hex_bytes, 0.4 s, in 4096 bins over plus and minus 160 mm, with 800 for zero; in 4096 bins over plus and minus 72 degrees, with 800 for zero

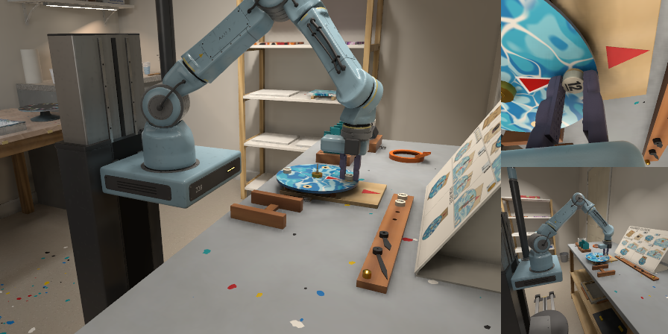R 239 316 923, 0 100 0, 90 0 -43, 19. Base. Camera 364, 0 30 95, 100 1 0

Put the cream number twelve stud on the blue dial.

7FD7FF8338097F57F3FFF800800800
